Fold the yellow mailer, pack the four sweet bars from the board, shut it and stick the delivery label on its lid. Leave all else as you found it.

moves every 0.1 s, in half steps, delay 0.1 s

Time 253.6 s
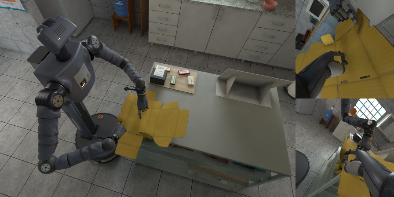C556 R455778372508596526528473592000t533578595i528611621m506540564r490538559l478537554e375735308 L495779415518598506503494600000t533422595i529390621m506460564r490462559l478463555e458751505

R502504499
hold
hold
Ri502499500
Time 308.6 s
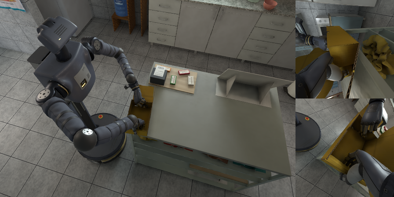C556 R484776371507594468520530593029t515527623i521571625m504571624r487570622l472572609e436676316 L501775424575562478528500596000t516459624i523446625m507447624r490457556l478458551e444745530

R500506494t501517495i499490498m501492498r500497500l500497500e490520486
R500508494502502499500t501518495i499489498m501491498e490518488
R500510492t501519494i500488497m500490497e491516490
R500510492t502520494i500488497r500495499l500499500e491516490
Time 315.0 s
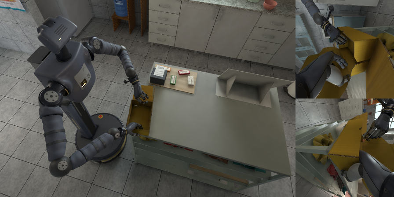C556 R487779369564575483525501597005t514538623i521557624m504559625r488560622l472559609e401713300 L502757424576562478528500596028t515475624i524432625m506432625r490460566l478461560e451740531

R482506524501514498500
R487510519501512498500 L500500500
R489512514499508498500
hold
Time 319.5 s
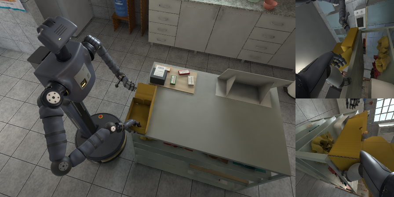C556 R484779373562574475537501593005t514537623i521557624m504559625r488560622l472560609e398722303 L480789471588524459519561577046t515484624i521423625m504423626r488422622l472420609e399737547

Rt506518493 L552496486
Rl501499500 L543492489502504499500
Rr500496499 L527480492505512496500
L517466493507520494500
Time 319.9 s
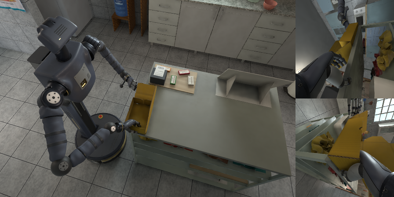C556 R484779373562575475537501593005t514537623i521557624m504559625r488560622l472560609e398722303 L489787469587524457522560577046t515484624i521423625m504423626r488422622l472420609e404739546

L512456492507526489500
L509452489507528489500
L509450483503528495500
Rl500499500 L511448474499526502500
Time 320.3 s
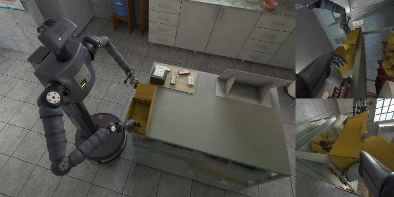C556 R484779373562574475537501593005t514537623i521557624m504559625r487560622l472560609e398722303 L491776465577521440542555573046t515484624i521423625m504423626r488422622l472420609e417730552

L509450468497522509500
L508452464495516518500
Rl500498500 L504452459496510528500
Rr501496498 L501454456499504532500
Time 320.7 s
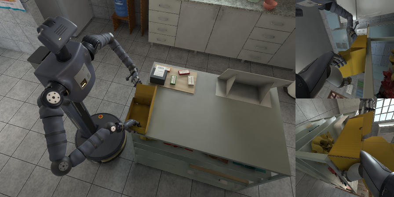C556 R484779373562574475537501593005t514537623i521557624m504559625r487560622l472560610e398722303 L492765457566529430543562566046t515484624i521423625m504423626r488422622l472420609e426724554

L498458452507496531500
Rl501497499 L493460450515488529500
Rr500497499 L489462449518484524500m500500499
L488474460515486516500
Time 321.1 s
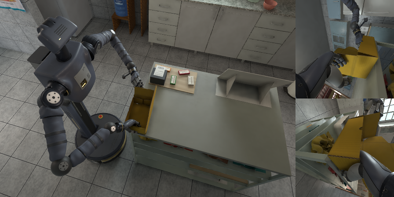C556 R484779373562574475537501593005t514537623i521557624m504559625r488560621l472559609e398722303 L491757446562548438524563574045t515484624i521423625m504423626r488422622l472420609e428720556

Rl500498500 L494488481509492508500
hold
Li501499500
Rl501497499
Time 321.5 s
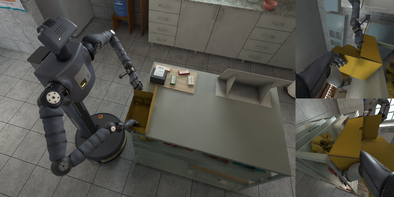C556 R484779373562574475537501593005t514537623i521557624m504559625r487560621l472560610e398722303 L490755444562553442519561577045t515484624i521423625m504423625r488422622l472420609e428721556

L500500492i501499501
L501500477501502504500i500499501
L502500464502504506500
Rl501498500 L503502462502504506500
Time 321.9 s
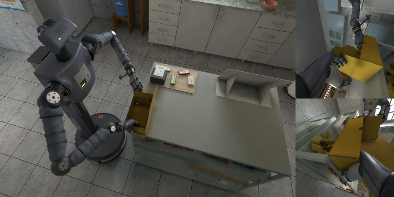C556 R484779373562574475537501593005t514537623i521557624m504559625r487560621l472559610e398722302 L490756440561554442519561577046t515484624i521423626m504423625r488422622l472420609e429722555

L501506462501504504500
Rr501497499 L501512462502502501500
L502520466505502503500i500496500
Rl500498499 L504526472506506507500i500495500
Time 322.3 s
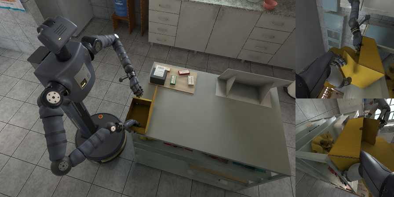C556 R484779373562574475537501593005t514537623i521557624m504558625r488560621l472559610e398722302 L490757432558556442519560577044t515484624i521426625m504423625r488422622l472420609e435727550

L506526477513508509500i501495500
L506522484524508510500i501496500
L507516488529508508500
L506512492533506505500
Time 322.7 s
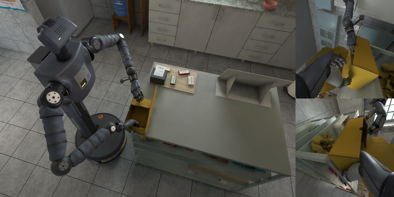C556 R484779373562574475537501593005t514537623i521557624m504558625r488560621l472559609e398722303 L490762428551567446520551583047t515484624i521420625m504423625r488422622l472420609e446723547

L506512492535506506500i501501500e567448480
L506514492536506508500
Rl501498500 L507516489536506508500i500503500
L510516491536506508500
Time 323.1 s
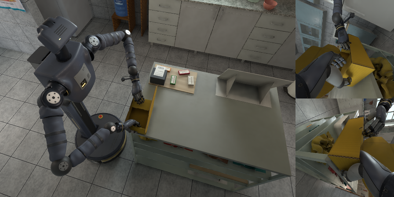C556 R484779373562574475537501593005t514537623i521557624m504558625r488560621l472559610e398722302 L492766427545582466522526594047t515484624i521420625m504423625r488422622l472420609e464710541

L510516491536504510500i500503500
L510516493537502512500
L512518492537502512500
L514518492535500513500i500503500
